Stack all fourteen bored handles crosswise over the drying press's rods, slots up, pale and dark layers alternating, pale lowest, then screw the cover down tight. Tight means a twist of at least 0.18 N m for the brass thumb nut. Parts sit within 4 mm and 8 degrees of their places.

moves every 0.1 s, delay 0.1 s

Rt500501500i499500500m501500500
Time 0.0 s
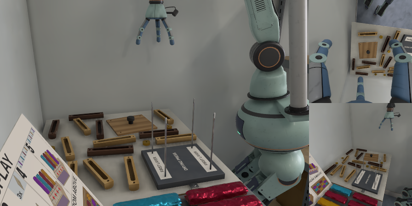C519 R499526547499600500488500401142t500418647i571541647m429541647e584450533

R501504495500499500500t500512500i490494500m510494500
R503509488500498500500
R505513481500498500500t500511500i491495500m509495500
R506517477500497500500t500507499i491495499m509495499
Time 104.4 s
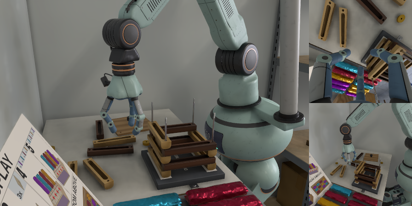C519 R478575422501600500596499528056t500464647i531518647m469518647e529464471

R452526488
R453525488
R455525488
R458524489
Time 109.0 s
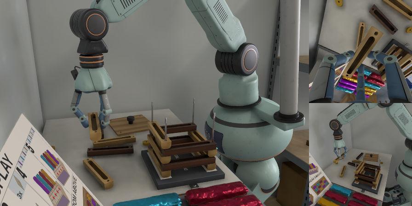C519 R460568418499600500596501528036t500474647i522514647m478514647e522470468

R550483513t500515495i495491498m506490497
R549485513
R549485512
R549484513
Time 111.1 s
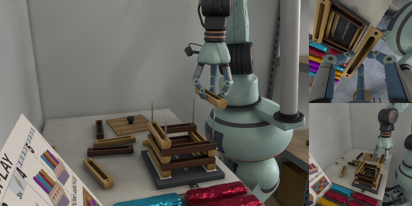C519 R541555440500600500596500528034t500475647i521514647m479514647e565447510

R490503498
R489503497
R492503497
R496503499
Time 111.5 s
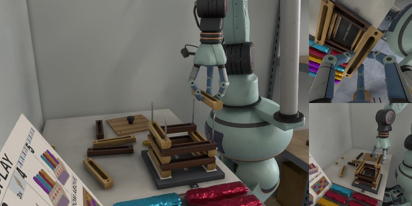C519 R538556439500600500596500528034t500475647i521514647m479514647e565446507

R499503500
R500504500
R500505500
R500507500
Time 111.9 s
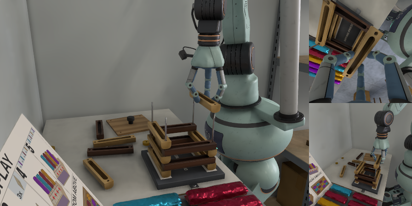C519 R537558439500600500596500528034t500475647i521514647m479514647e564446506

R500509500
R500513500
R500519500
R500527500
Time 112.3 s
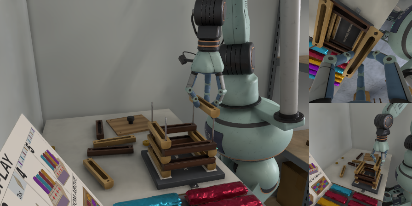C519 R537562439500600500596500528034t500475647i521514647m479514647e563447503

R500534501
R500531501
R501526501
R501517500
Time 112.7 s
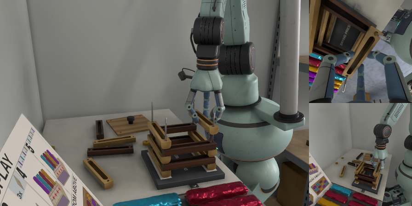C519 R537574439500600500596500528034t500475647i521514647m479513647e558448493

R500509500
R500503500t500503500i501498500m500498500
Rt500506499i501497500
Rt500508498i502496499m499496499
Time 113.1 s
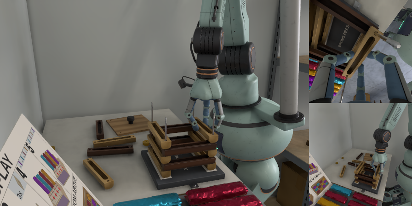C519 R537580439500600500596500528034t500474647i521514647m479514647e555449489

Rt500512496i501494499m500495498
R500501500t500509497i500496499m500496499
Rt500503499i500498500m500498500
Rt500498500i501501500m499500500
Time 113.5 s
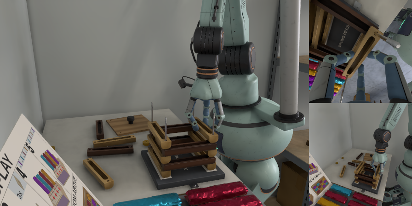C519 R537580439500600500596500528035t500475648i522514647m478514647e555449489

Rt500496500i503501500m497501500
R500498500t500494500i505502500m495502500
R500486500t500489499i511505500m489505500
R499471500500501500500t500492499i507503500m492504500
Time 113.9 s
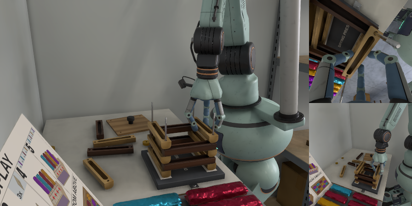C519 R537580439500600500596500528041t500471648i524515647m476515647e556449489

R498459501500509500500t500496499m495502500
R495454503500519500500m499500500
R485458509500528500500t500501500i500499500
R474467516501534500500
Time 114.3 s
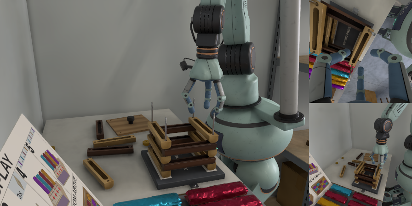C519 R536564440500600500599500515056t500463647i531518647m469519647e562447502

R464483522501536500500
R460498525501535500500
R458508526501536500500
R459513526501536501500
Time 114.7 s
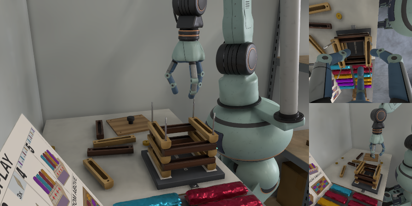C519 R522555448500600500593499463056t500464647i531518647m469518647e567446506

R458515527501536501500
R459516527501536501500
R458517526501536501500
R458517526501536501500
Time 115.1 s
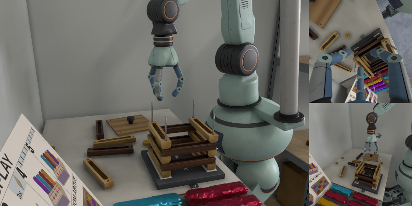C519 R504561460501600500561499421055t500464647i531518647m469518647e561447499

R459517527501536501500
R460517527501535501500
R459517527501536501500
R459517526501536501500
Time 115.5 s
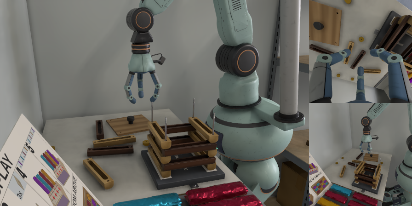C519 R486568471501600500512500401055t500464647i531518647m469518647e548450494

R459517526501536501500
R459517526501536501500
R459516526501535501500
R459516526500535501500
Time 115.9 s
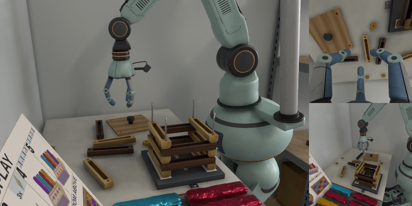C519 R468574482501600500459500409055t500464647i531518647m469518647e533456494

R459517526500535501500
R461519525501535501500
R466526522501536501500
R473533517501534501500
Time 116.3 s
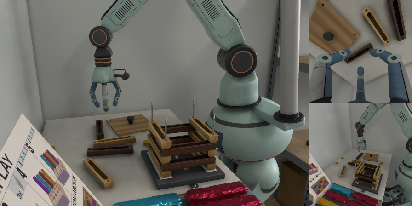C519 R450582493501600500419500442055t500464647i531518647m469518647e518465496

R485531510500523501500
R495526504500513501500
R499514501500506501500
hold
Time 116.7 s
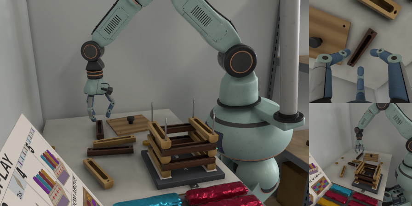C519 R442595497500600500403500475055t500464647i531518647m469518647e507474498

hold
hold
R497505500
R494511500500499500500
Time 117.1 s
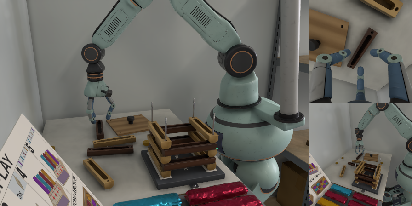C519 R442596497500600500403500477055t500464647i531518647m469518647e507475498

R495514500
R498515500
R499515500
R500514500
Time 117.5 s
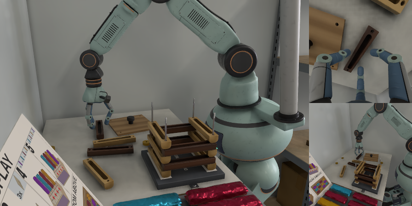C519 R440602497500600500403500476055t500464647i531518647m469518647e503479498

R500511500
R500507500
R500503500
hold
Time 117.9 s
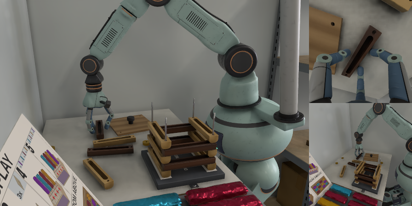C519 R440606497500600500403500476055t500464647i531518647m469518647e501481498

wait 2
Rt500510500i491495500m508495500
Rt500513500m510494500
hold
Rt500507500
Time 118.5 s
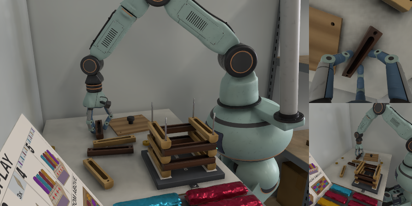C519 R440606497500600500403500476040t500473647i524514647m475515647e501481498

Rt500509498i495496499m505496499
Rt500512497i494494498m506494498
Rt500514495i493492498m507491497
Rt500515494i493490497m507489496
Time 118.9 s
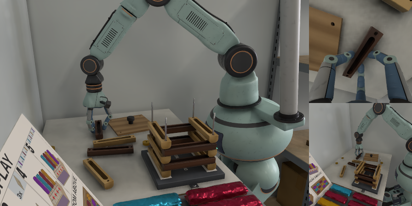C519 R440606497500600500403500476035t500475648i522515647m478515647e501481498

Rt500516492i493488496m507487495
Rt500517490i494486495m506486494
hold
hold
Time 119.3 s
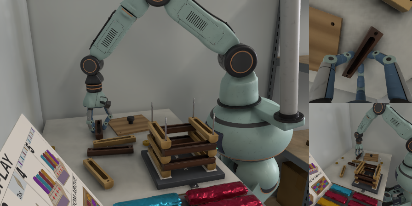C519 R440606497500600500403500476033t500475647i521513647m479513646e501481498

R500487500
R501472499501501500500
R505458497501510500500
R511452493500519500500
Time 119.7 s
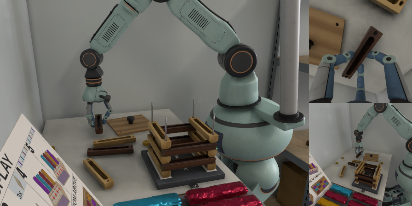C519 R441598497500600500402500479033t500474646i521513647m479513646e504478498

R520455488500523499500
R529460482500524499500
R537469478500524500500
R541476475500524500500
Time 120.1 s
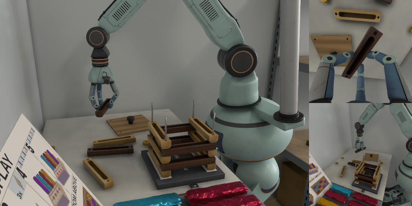C519 R451579491499600500401499513033t500474646i521513647m479513646e518465496

R543480474500525499500
R544482474500524499500
R545483473500524499500
R545483473500524499500
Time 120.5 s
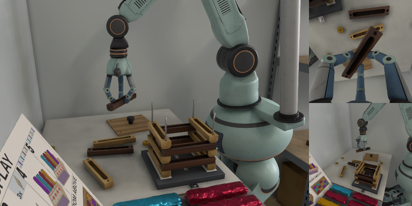C519 R470571480499600501412499548033t500474646i521513647m479513646e535455494

R545483473500524499500
R544484473500524500500
R543484474500524500500
R544484474499524499500
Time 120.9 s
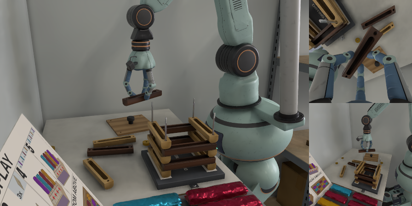C519 R490564469499600501435499576033t500474646i521513647m479513646e552449495

R544484474499524499500
R541484475500522499500
R532488480500517499500
R521492486499512499500
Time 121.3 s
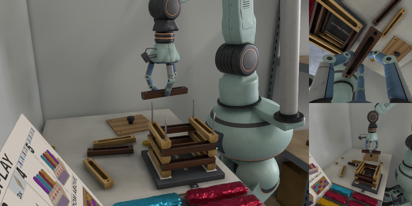C519 R508557459499600501464499593033t500474646i521513647m479513646e565446502

R511496493499507499500
hold
R500500499
hold
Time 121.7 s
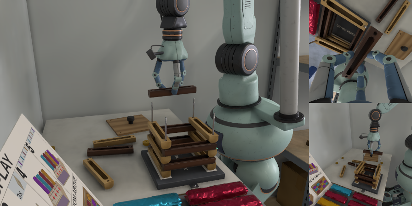C519 R512555456500600500472500596033t500474646i521513647m479513646e568446505

R500500499
R501502495501499501500
R502503491502499503500
R502503490
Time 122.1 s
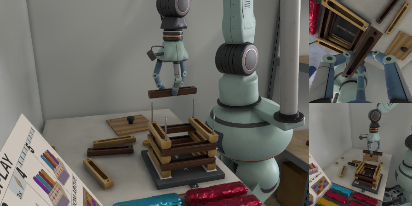C519 R512556455499600501471499596033t500474646i521513647m479513646e567446504

R502503492501500502500
R501504495
R500504499
R500504500
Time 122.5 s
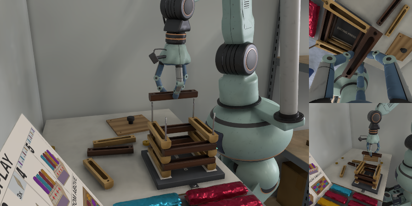C519 R513557452496600502471497596033t500474646i521513647m479513646e565446503

R500505500
R500506500
R500509500
R500515500
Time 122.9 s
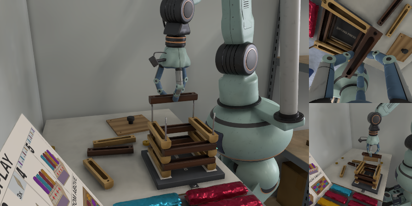C519 R513560452496600502471497596033t500474646i521513647m479513646e564446502

R501521500
R500526500
R500528501
R500522501
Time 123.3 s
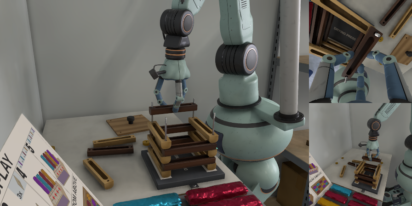C519 R513570452496600502471497596033t500474646i521513647m479513646e559447497

R500513500
R501505500
hold
Rt500505501i502499500m499500502
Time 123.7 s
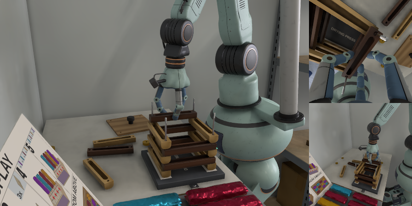C519 R513575452496600502471497596033t500474646i520513647m479513646e555448494

Rt500508501m498499502
Rt500507501m498499502
Rt500503499i500498500m500498500
Rt500498497i500499500m500499498
Rt500496497i502500500m498500498
